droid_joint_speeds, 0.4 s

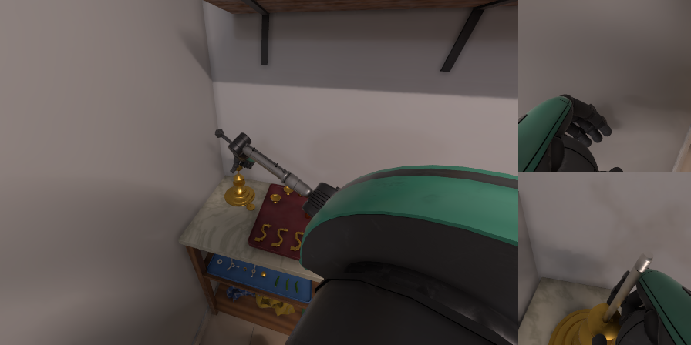R joints 35 42 -17 80 16 -80 87, 592 -469 162, 34 16 -93, 26 -96 -7, 21, tips 17 22 107, 16 72 108, 6 45 63, -10 43 56, -22 42 51. L joints -41 12 0 132 3 -55 6, 268 230 -13, -3 4 -100, -100 5 3, 39, tips 15 -20 124, 21 -74 125, 4 -74 126, -12 -75 122, -28 -76 109. Torso joints 376. Base. Head -46 34. Camera 71 -64 602, 57 -59 -57, -72 -70 1

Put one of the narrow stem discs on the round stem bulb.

[-0.07, -0.05, -0.02, -0.09, -0.05, 0.15, 0.04, 0.93, 0.000, 0.000, 0.000, 0.000, 0.000, 0.000, 0.000, 0.000, 0.000, 0.000, 0.000, 0.000, 0.000, 0.000, 0.000, 0.00, 0.00, 0.00, 0.00, 0.00, 0.00, 0.00, 0.59, 0.000, 0.000, 0.000, 0.000, 0.000, 0.000, 0.000, 0.000, 0.000, 0.000, 0.000, 0.000, 0.000, 0.000, 0.000, 0.000, 0.000, 0.000, 0.000, 0.00, 0.00]
